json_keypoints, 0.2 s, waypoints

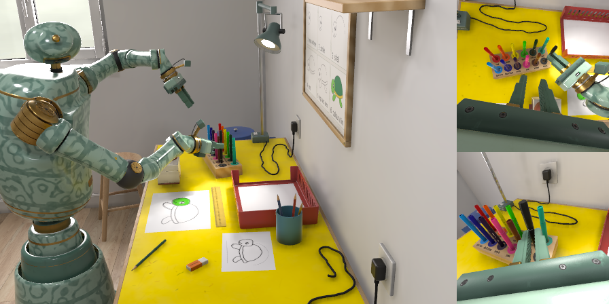R 616 210 131, 72 62 -30, 65 -76 0, 9. L 509 299 284, 52 -10 -85, -20 -98 -1, 23. Base. Camera 578 -1602 769, 4 94 -35, 100 -6 -4
{"right": {"points": [528.6, 135.7, 166.6, 606.0, 221.4, 131.1, 625.0, 199.3, 131.1]}, "left": {"points": [446.4, 310.2, 385.5, 505.1, 277.4, 283.7, 513.6, 319.8, 284.2]}, "base": [0.0, 0.0, 0.000]}

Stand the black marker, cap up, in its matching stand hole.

{"right": {"points": [529.8, 138.3, 160.3, 611.4, 220.9, 128.5, 624.5, 205.5, 128.5]}, "left": {"points": [446.3, 310.2, 385.6, 505.0, 277.4, 283.9, 513.5, 319.7, 284.3]}}
